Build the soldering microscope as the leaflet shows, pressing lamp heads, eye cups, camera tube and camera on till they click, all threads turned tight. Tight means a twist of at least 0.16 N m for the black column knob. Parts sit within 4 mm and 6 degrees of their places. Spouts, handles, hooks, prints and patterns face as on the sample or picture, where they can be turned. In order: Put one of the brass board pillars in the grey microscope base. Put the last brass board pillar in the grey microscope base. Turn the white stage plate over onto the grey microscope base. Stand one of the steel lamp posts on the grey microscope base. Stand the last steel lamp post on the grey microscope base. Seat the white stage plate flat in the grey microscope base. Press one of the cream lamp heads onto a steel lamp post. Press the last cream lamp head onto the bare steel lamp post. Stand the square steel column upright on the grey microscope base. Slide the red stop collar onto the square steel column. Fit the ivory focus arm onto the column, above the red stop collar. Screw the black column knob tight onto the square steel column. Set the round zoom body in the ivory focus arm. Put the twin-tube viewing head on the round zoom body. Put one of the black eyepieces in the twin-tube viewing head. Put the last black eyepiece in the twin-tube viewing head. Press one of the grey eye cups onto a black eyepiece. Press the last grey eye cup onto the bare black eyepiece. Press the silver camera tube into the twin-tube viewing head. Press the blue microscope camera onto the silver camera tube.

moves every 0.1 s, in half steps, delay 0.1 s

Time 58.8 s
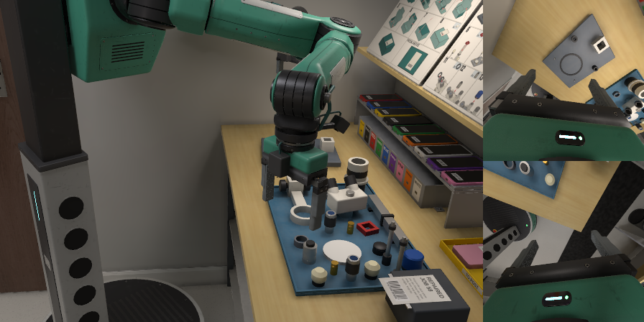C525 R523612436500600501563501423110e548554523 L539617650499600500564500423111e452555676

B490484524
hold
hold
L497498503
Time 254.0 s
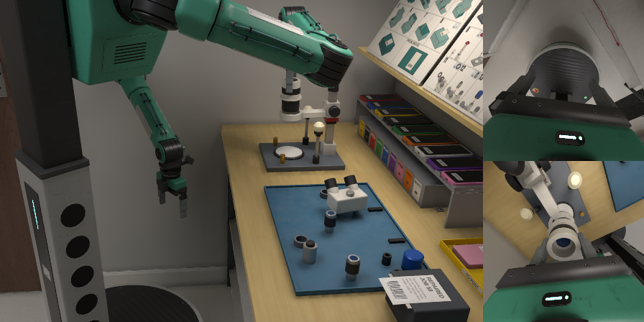C525 R538612624503600500475501403057e547567532 L441714603499600500568501427111e395608665

R500504506
R499504504
R497504500
R497506497
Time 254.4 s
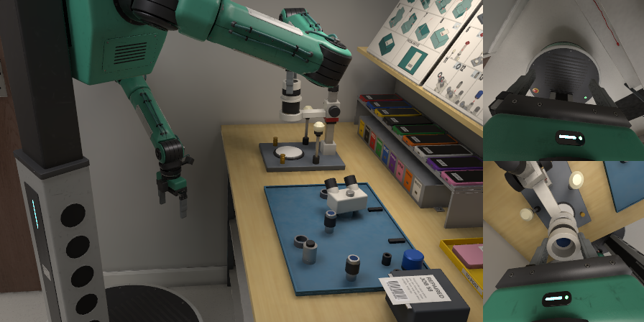C525 R538613625503600499476499403057e546568533 L441714603499600500568501427111e395608665

R498506496
R499506499
R497506500
R497508500
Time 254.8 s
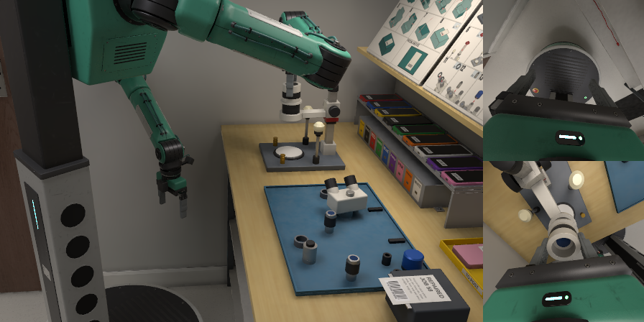C525 R538616625503600499475499403057e546569533 L441714603499600500568501427111e395608665

R499506499
R499506499
R499506499
R499506499
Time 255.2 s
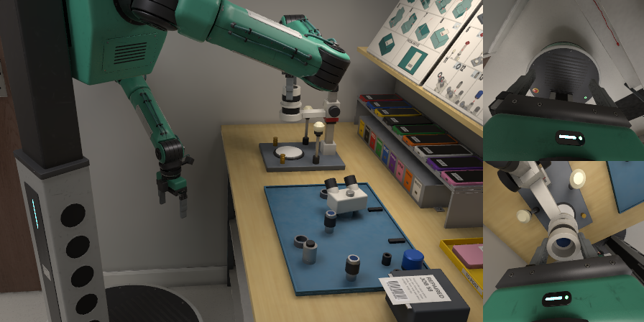C525 R538618625503600499475499403057e545570533 L441714603499600500568501427111e395608665

R496506499
R496506499
R497506500
R499506499
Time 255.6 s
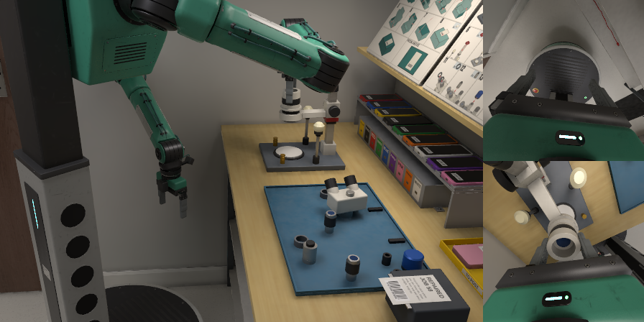C525 R538621625503600499475499403057e545571533 L441714603499600500568501427111e395608665

R497506497
R497506497
R497506500
R497506500
